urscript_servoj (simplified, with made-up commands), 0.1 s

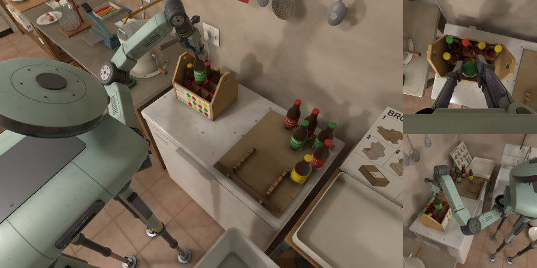R joints -58 110 53 94 85 107 -44, 743 65 313, 42 3 -91, 5 -100 -1, 27. Torso joints 618. Base. Camera 42 -525 945, 44 40 -81, 58 -81 -8
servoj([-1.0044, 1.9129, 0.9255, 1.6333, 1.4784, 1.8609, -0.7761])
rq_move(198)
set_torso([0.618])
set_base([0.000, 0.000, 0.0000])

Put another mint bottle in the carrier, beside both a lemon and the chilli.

servoj([-1.0077, 1.8939, 0.9541, 1.5803, 1.5151, 1.8348, -0.7055])
rq_move(255)
